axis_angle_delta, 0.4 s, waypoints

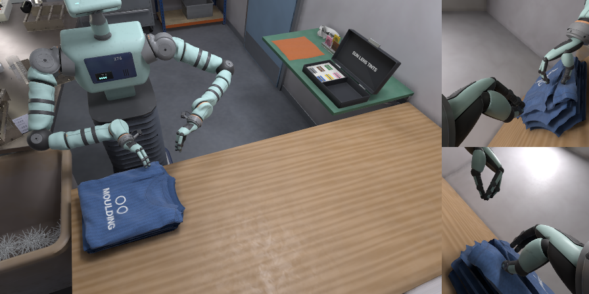R 481 40 101, 66 24 -71, 66 24 71, 29, tips 13 19 104, 18 60 105, 3 60 105. L 480 179 146, 45 -45 -77, -54 54 -64, 0, tips 12 -35 103, 19 -41 105, 3 -40 105. Base. Camera 1205 66 985, -61 25 -75, 35 94 3

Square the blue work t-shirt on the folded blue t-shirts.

right position: 0.7 0.2 -0.3; rotation: -0.38 -0.92 0.02 0.1; gripper: 1.4; thumb: 0.0 0.7 0.0; index: 0.0 -1.0 0.0; middle: 0.0 -0.8 0.0
left position: 0.0 0.0 0.0; thumb: 0.0 -0.1 0.0; index: 0.0 0.0 0.0; middle: 0.0 0.0 0.0
base: 0.0 0.0 0.0
